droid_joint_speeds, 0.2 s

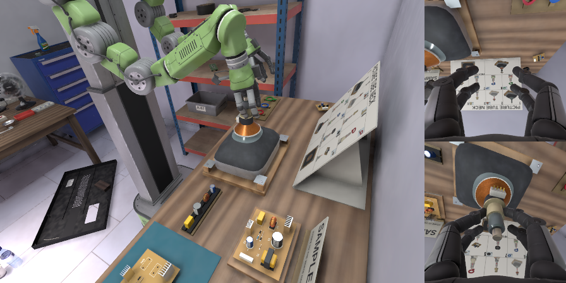R joints -16 15 23 82 56 -137 -38, 565 -44 211, 19 11 -98, -30 95 5, 23, tips 18 -20 146, 18 19 146, -18 31 147, -18 -31 147. L joints -4 -34 62 88 29 -97 -62, 525 169 232, 57 -4 -82, 9 100 2, 59, tips 18 38 147, 18 -37 147, -18 -38 146, -18 38 147. Torso joints 783. Base. Camera 813 -612 557, -48 65 -59, 85 51 -13

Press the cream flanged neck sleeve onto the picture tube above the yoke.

[0.00, 0.00, 0.00, 0.00, 0.00, 0.00, 0.00, 0.94, 0.005, 0.019, -0.003, 0.000, 0.000, 0.000, 0.000, 0.000, 0.000, 0.000, 0.000, 0.000, 0.00, 0.00, 0.00, 0.00, 0.00, 0.00, 0.00, 0.53, 0.000, 0.000, 0.000, 0.000, 0.000, 0.000, 0.000, 0.000, 0.000, 0.000, 0.000, 0.000, 0.000, 0.000, 0.000, 0.00]
